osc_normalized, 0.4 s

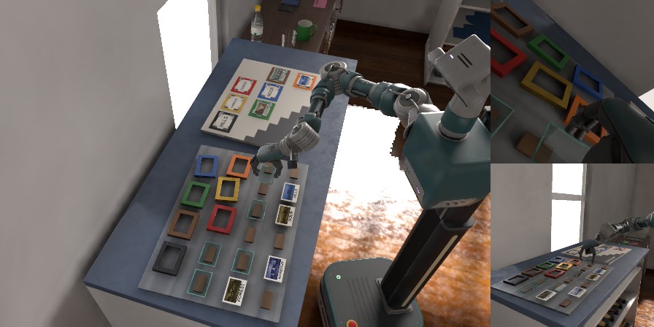R 485 -211 62, 2 -2 -100, 94 -35 3, 49, tips 15 12 124, 24 76 125, 7 77 125, -9 41 58, -21 40 53. Base. Camera 672 680 1144, -8 -65 -75, -99 11 1

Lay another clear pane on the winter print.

[-0.246, -0.529, 0.058, -0.009, 0.025, -0.029, 0.29, 0.000, 0.000, 0.000, 0.000, 0.000, 0.000, 0.000, 0.000, 0.000, -0.006, 0.004, -0.003, 0.000, 0.000, 0.000, 0.000, 0.000, 0.000]
